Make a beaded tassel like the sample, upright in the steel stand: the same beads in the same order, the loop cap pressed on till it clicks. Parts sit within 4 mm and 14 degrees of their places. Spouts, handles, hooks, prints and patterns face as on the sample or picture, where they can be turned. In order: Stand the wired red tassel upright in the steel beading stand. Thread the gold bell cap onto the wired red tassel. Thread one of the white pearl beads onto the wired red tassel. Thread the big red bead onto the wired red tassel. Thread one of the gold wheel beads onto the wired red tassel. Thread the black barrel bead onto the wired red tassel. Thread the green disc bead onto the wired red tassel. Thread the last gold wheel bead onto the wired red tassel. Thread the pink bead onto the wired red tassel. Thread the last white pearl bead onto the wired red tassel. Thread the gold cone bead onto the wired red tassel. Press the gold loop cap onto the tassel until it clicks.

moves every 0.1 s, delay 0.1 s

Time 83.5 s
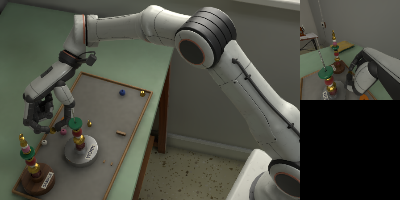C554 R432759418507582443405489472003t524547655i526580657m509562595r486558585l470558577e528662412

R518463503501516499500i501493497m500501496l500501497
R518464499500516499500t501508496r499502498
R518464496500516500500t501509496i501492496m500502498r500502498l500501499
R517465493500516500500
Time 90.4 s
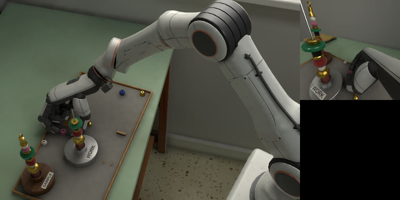C554 R434780427486585449401490510005t526546655i526584657m509562605r486557594l469556584e532659412

R501499499t499501499i500498498
Rt499504498i500497497m500500497r500500497l501500498
R501499499t500507497i501494496m500499495r500500496l501501496
R501494500t500504498i501496498r500500496
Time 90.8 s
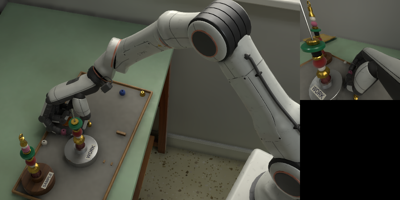C554 R434780427486585450401490510004t525546654i526581656m509562604r486557593l469556584e532659412

R503487499t500502499i500498499m500500495r500500496l501501496
R510477498m500500495r500500496l500501497
R517469497501498500500m500500496r500501496l500501497
R522462497501497500500m500500496r500501496l500501497
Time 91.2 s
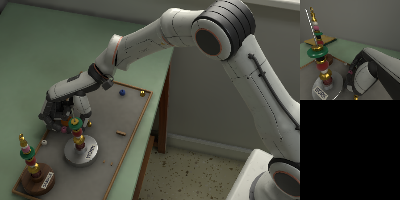C554 R436775426486585450401490510003t525547654i526581656m509561597r486557588l470557579e535655410

R525460495500497500500t501503499m500501496r500501496l500501497
R525457493500497500500t501504498i501496498r500501496l500501497
R523456492500498499500t501505498m500501497l500501497
R518455490i501495498m500501497r500502498
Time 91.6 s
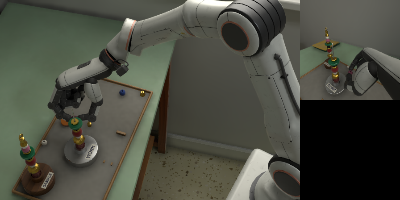C554 R446758425486586451401488507003t525547654i526581656m510562593r486558583l469559575e546645403

R513454487499501499500t501506498i501494497m500501498r499502498
R508452484499503499500m500501498
R503454482499503499500t500508498i501493497r499502499
R498457482499504500500
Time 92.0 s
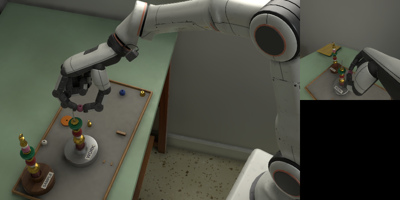C554 R452738419486586451401489510003t525547654i526581656m510563590r486560580l469560573e558636391

R495464483499505500500r500501499
R494474486499505500500
R495485490499503500500
R497497494499501500500
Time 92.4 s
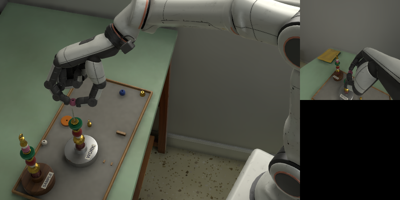C554 R450723412482586452402489518003t525548654i526581656m510564589r486561580l469560573e567632382

R499505498499501500500t501506498i501494498
R501506500t501503499i501496499
R501502500i501497499m500500501r500500501
Rm500500502r500499501l501499501
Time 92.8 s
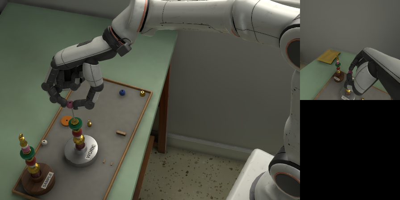C554 R449724411481585451402490519003t525548654i526581657m510564589r486561580l469560572e567632381

Rm500500503r500499502l501499502
Ri500496498
hold
hold
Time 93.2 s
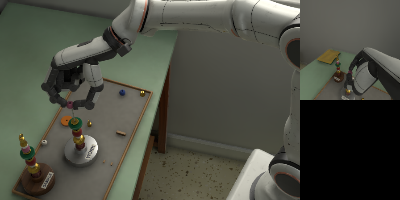C554 R449724411481585451402490519003t525548655i526581657m510564592r486560582l469559574e567632381

R502501500
R503502499
R502504499
R501506500
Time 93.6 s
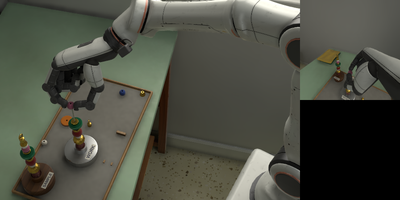C554 R449724411481585451402490519003t525547655i526581657m510564592r486560582l469559574e567632381

R501509500
R501513500
R501520500
R501526500
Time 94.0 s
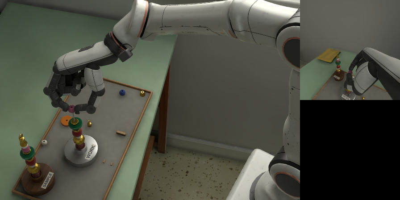C554 R449728411481585451402490519003t525547655i526581657m510564592r486560582l469559574e565633383

R501522500
R501514500
R502506500t500501500i500499500
R502502500t500499500i500501500
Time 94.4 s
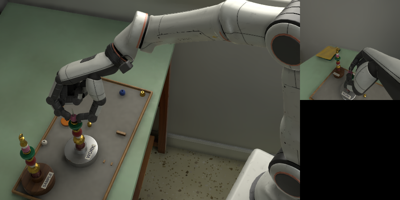C554 R449738411482585451402490519003t525547655i526581657m510564592r486560582l469559574e562634386

R501500500t500499500i500501500
Rt500498500i500502500
Rt500497500i500502500
Rt500494499i499507499m500499502r500499502l500499502
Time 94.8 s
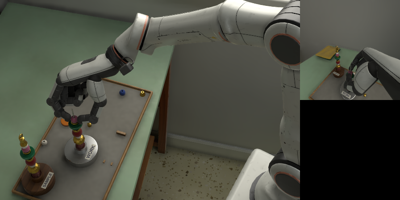C554 R449739411481585451402490519006t525546655i525583658m510564592r486560582l469559574e561634386

Rt500496500i499507499m500499507l500500504
Rt499499500m499500508r500499503l500500505
R501499501m499500508r500499503l501498507
R502497506t500502500m500499506l501497505
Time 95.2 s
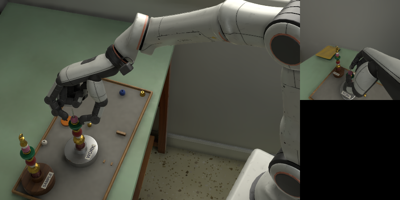C554 R449739411481585451402490519014t525541655i525590657m509563598r486559585l469558578e561634386

R503497512501499500500t500503500m500499505r500499508l501498505
R501500515501494501500t500502500i500498500m500500503r500500503l501500502
R497505515501489502500r500500503l501500501
R493510511502486502500r500500503
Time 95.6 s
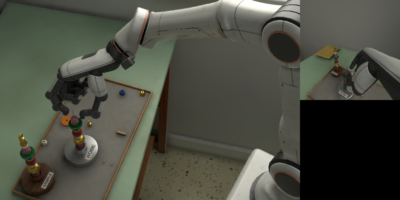C554 R449738415483586451402489515011t525544655i524591657m509562605r486558591l470555584e560635388

R491513506503484502500r500500503
R489514503504483501500r500500502
R489513503505483500500
R489512502506483500500
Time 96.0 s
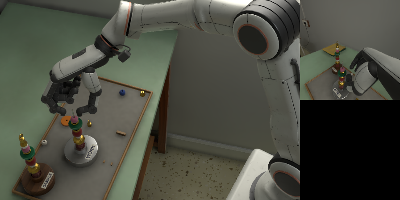C554 R446744419493587452401487491010t524544655i525590657m509562605r486558594l470555585e549641398

R489513502506484500500
R489513502506484500500
R489513502506484500500
R489513502506484501500
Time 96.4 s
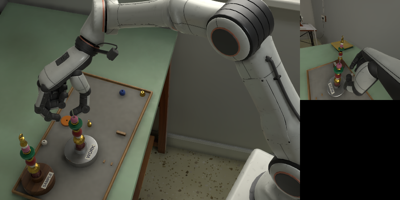C554 R441750420505592460407490465010t524544655i525590657m509562605r486558594l470555585e539649404

R489513502506484501500
R489512502506484502500
R489512502506484502500
R489513501505484502500
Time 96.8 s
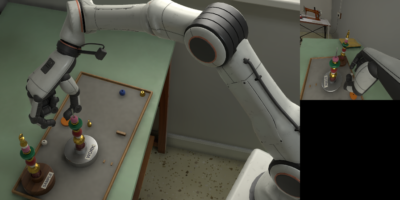C554 R436756422512595471419493442010t524544655i525590657m509562605r486558594l470555585e529658408

R489513502505484503500
R490513502505483504500
R490512502505484504500
R490513502505484503500
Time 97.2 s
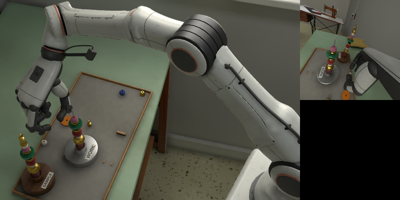C554 R431762423514597482437495423010t524544655i525590657m509562605r486558594l470555585e521668410

R490513501505484504500
R490515500505484504500
R490516498504485504500
R492515494502491503500
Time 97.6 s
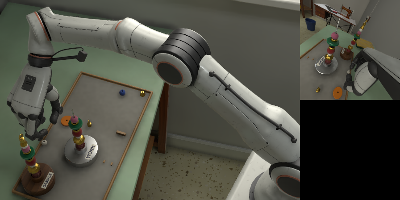C554 R426769425512599493458499409010t524544655i525590657m509562605r486558594l470555585e514679410

R495511493501496501500
R499505496
hold
R501499500500500501500
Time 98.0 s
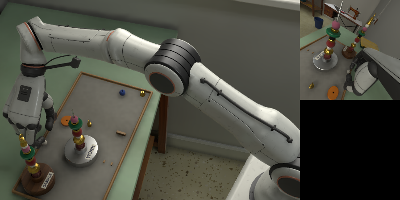C554 R424774423511599496466500406010t524544655i525590657m509562605r486558594l470555585e510684410

hold
hold
R500502497
R499505494
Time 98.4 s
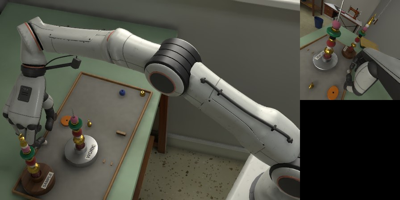C554 R423774423510599496467500406010t524544655i525590657m509562605r486558594l470555585e511684409

R498509492
R498511493
R499510496
R500508498t500502500i501497500
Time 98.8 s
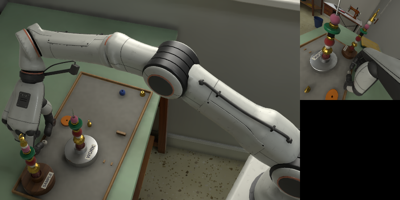C554 R422778420510599496467500406010t524544655i525590657m509562605r486558594l470555585e509685409

R501504500t500505500i501495500
R502502500i501495500
Ri500495500
R501499500t499502500i500495500
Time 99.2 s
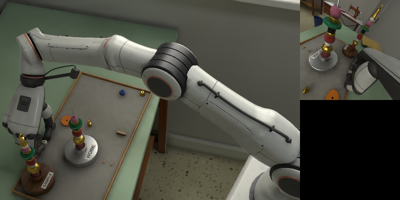C554 R422781419510599496466500406004t525548655i526585657m509562605r486558594l470555585e509686409

Rt499503500i500495500
Ri500498500
Rt500501498i500497498r500500499
Rt500504497i501495497m500500496r500500496l500501497
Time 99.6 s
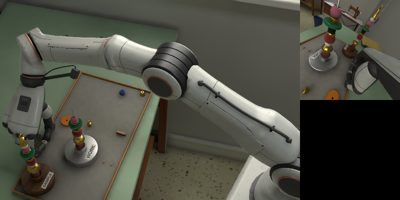C554 R422780419510599496466500406001t525550655i525582658m509562605r486558594l470555585e509686408

R501498500t501506497i502493496l501500496
R501492500m500500495r500500496l501501496
R502484500500502500500i501494498m500500495r500500496l501501496
R507472499500507500500t500503499i500497499r500500496
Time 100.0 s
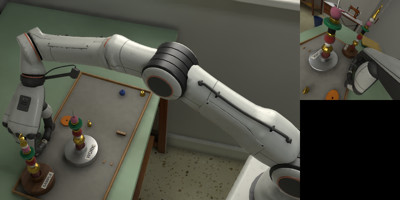C554 R422780419510599496466500406000t525550654i527580656m509562601r486557590l470556581e509685408

R513461499500512500500m500500496r500501496l500501497
R518455498500515500500m500500496r499501496l500501497
R520452498500517499500i500496498m500500496r499501496l500501497
R520452497499518499500t501505498m500500496r499501497l500501497
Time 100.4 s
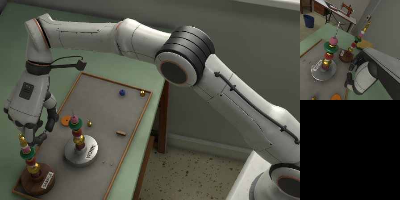C554 R427765419509599495452500412000t524550654i526581657m509562595r486558584l470558576e518669406

R519456497499517500500t501506498i501495498m500501497r500501497l500501497
R518461497500517500500t501506497i501494497m500501497r500502498
R517463496500518499500t501507497m500502498r500502498
R517467495500517499500i501493497
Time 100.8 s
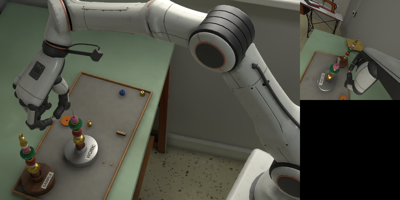C554 R435746417507599492430500429000t525550654i526581657m509563591r486559581l469559573e534650399

R517470495500517499500
R516472495500517500500
R516474495500517500500
R516476494500518500500
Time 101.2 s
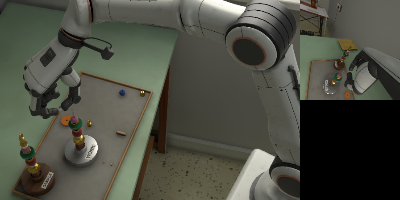C554 R441733415506599490413500450000t525550654i526580657m509564589r486560580l469559572e548639390

R515479493501518500500
R514482493501517500500
R513487494501514500500
R509497496500509500500
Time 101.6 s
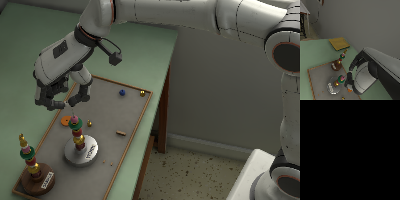C554 R447724412502599489403500476000t525550654i526580657m509564589r486560580l469559572e562633381

R504506498500504499500
R502506500
Rt501506498i501494497
R501499500t501504499i501496498
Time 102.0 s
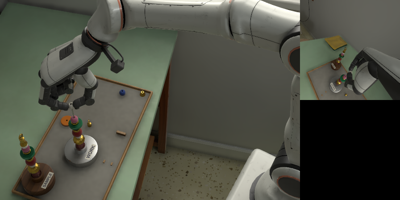C554 R450724411502599489401500485000t525550654i526580657m509564589r486560580l469559572e566632378

Rt501503499i501497499m500499501
Rm500499502r500500501l501500501
Rm500499502r500500502l501499502
Rm500500502
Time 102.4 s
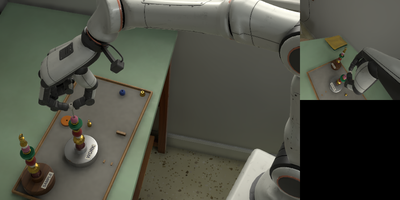C554 R449724411502599489401500484001t525550654i526581657m509563590r486560580l469559573e566632379

R501501500
R501502500
R502504500
R502505500
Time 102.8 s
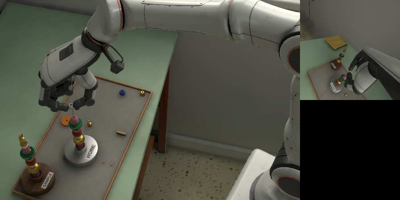C554 R449725411502599490401501484001t525550654i526581657m509563592r486560582l469558574e566632379

R501507501
R501508501
R501513500
R501516500
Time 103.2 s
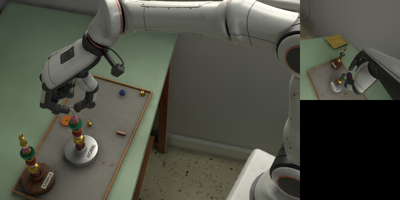C554 R450728412502599489401501484001t525550654i526581657m509563592r486560582l469558574e565632379

R501515500
R501510500t501502499i500497498
R501504500500501501500t500501500i500499500
R501501500t500499500i500501500
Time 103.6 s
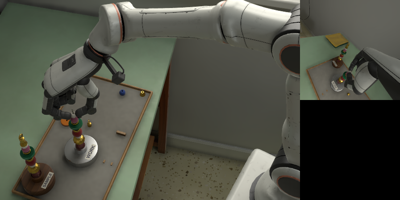C554 R450734412502599489401501484001t525550654i526581657m509563592r486560582l469558574e563633380

Rt500499500
Rt500498500i500502500
Rt500498500i500503500
Rt500495500i499507500m500499502r500499502l500499502
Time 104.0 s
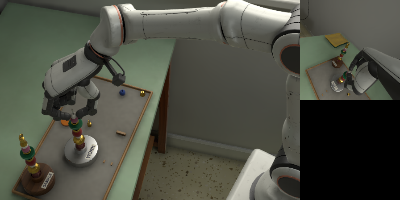C554 R450735412502599489401500485003t525548655i526582657m509563592r486560582l469558574e563633380

Rt500497500i499506499m500499507l500500504
Ri499503499m500500508r500499503l500499505
R501499501m500500508r500496505l500500504
R500498506m500500503r500496506
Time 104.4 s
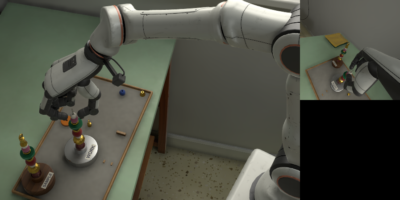C554 R450735412502599489401500485010t525544655i525589657m509562598r486559584l469558578e563633380

R500498513t500502500m500499505r500499508l501498505
R505501520495500499500t500504499i500498499m500499502r500502504l501498503
R510506524490501498500t499501500i500498500m500500503r500502503l501499503
R516512525486503497500t500501499i500498499m499500500r500501500
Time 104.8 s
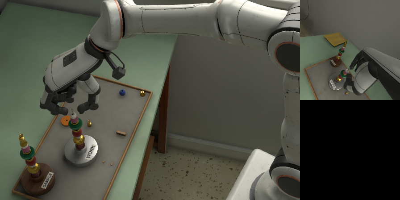C554 R450735416502599487401500485007t525546655i525589656m509561604r486557593l469555583e561633383

R521517524484504496500t500503499i500496499m500500497r500500497l501501498
R525520525484504496500t500499500i500499500m500500501r500500501l500500501
R527523527484505496500i500501501
R531525530485507496500t500498501
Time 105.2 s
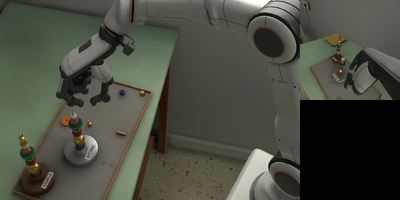C554 R459742426506593465401502490004t525548654i525585656m509561603r486557592l470556583e555638394

R534526531486509496500
R535526531490509497500
R535526531494509497500
R536525531497511497500
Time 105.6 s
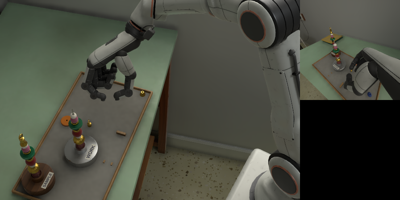C554 R472752438504584446400506501007t524546655i525587657m509561605r486557594l469556585e554643407

R536524530501511497500
R536524530505511496500
R535523528507511495500
R528520524508510495500
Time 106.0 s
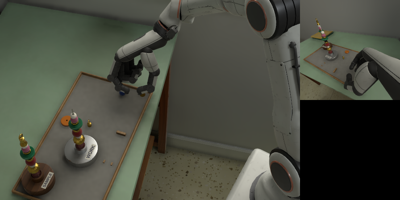C554 R488764452498583444402510518007t524546655i525588657m509561605r486557594l469556585e559646414

R519517519508508496500
R506514511506504497500
R497511506
R495506502
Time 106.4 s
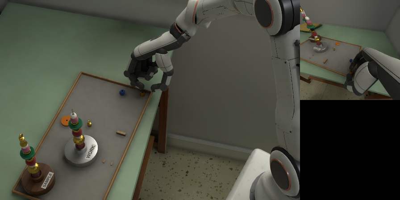C554 R496772461496587452406513531007t524546655i525588657m509561605r486557594l469556585e562645415

hold
hold
hold
hold
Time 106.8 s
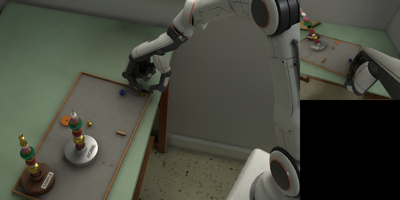C554 R495774462497588453406513531007t524546655i525588657m509561605r486557594l469556585e561646416

R500499499
hold
R500499499
hold
R500499499
hold
R499500500
R497503501
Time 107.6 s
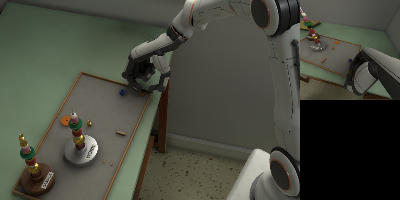C554 R495774462497588453406513531007t524546655i525588657m509561605r486557594l469556585e561646416

R495507502
R493510502
R494511502
R497509501
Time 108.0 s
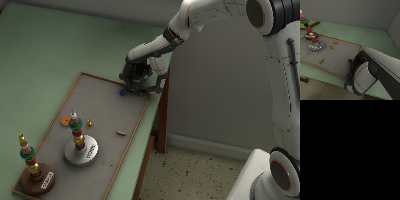C554 R492777463497588453406513531007t524546655i525588657m509561605r486557594l469556585e559648418

R500506499t500506500i500495500
R500502499
Ri501495500
Rt500503500i501495500
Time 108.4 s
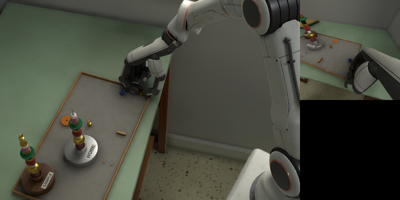C554 R491780463497588453406513531000t525551655i525584657m509561605r486557594l469556585e558650420

R501499499t500499499i500498499r500500499
Rt500503497i500496497m500500497r500500497l501500497
Rt501505496i501495496m500499495r500500496l501501496
Rt501503498i501497498r500500496
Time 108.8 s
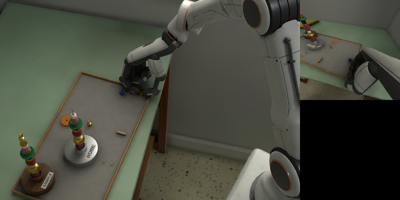C554 R491780463497588453406513531001t524550654i526582656m509561604r486557592l470556583e558650420

Ri500498499m500500495r500500496l501501496
R500496499t500502499m500500495r500500496
R500489498m500500495r499500496l500501497
R496481492500502500500t500503499i501497499m500500496r499501496l500500497
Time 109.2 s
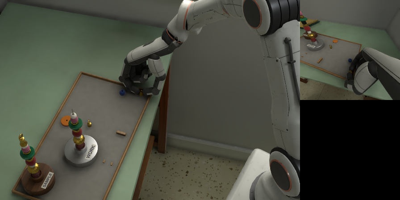C554 R491779463497588453406513531000t525550654i526583656m509561597r486557587l470557578e558650420

R488473483500505500500
R481468475500507500500m500502498r500501497l500501498
R477466469500507500500t500504499i500496498m500502498r500502498l500501498
R476465467500508500500t500505498i500495498m500501497r500501497l500501498
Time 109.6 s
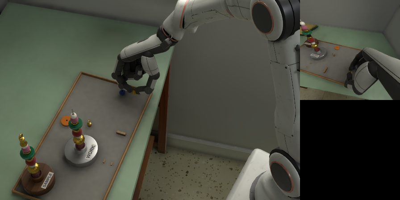C554 R485767455493588454409513538001t525550654i526582657m509562593r486558583l469558575e560643410

R475464466500508500500t501506498m500501497r500502497l500501498
R475464467500508500500t501507497i501494497l500501498
R475464467500508500500i501493496r499502498
R476464467499509500500m500501499
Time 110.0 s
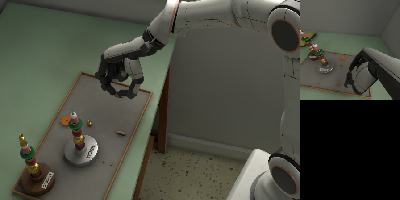C554 R473752441488589455414513550001t525550654i525583657m509564590r486560580l469559573e564635392

R475464467499509501500t501508497i502492496
R475465468499508501500
R475465467499508500500
R476465468500508500500
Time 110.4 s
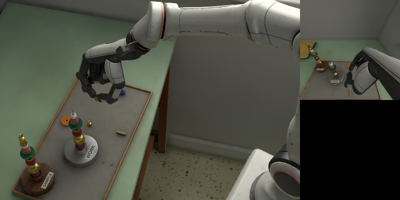C554 R462736427482588457422513561001t525551655i526582657m509564589r485561579l468559572e571631379

R476465468500508500500
R479470472499507501500
R484479479499506501500
R490491486499504500500
